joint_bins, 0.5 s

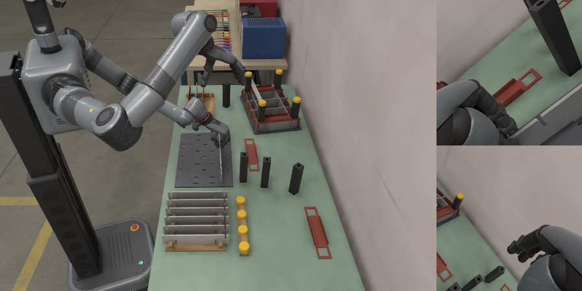R joints 66 85 -32 101 -97 86 -148, 552 -254 515, 0 0 -100, 100 0 0, 96, tips 17 -13 122, 29 106 123, 6 107 125, -18 107 121. L joints 38 11 -57 74 11 -59 48, 611 -65 78, 0 0 -100, -95 31 0, 0, tips 17 -39 123, 24 -53 125, 6 -54 124, -13 -53 121. Torso joints 785. Base. Camera 239 -1153 1044, 24 73 -64, 95 -32 -1

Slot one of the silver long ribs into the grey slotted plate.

128 128 128 128 128 128 128 255 128 128 128 128 128 128 128 128 128 128 128 128 128 127 128 127 128 129 128 0 128 128 128 128 128 128 128 128 128 128 128 128 128 128 128 128
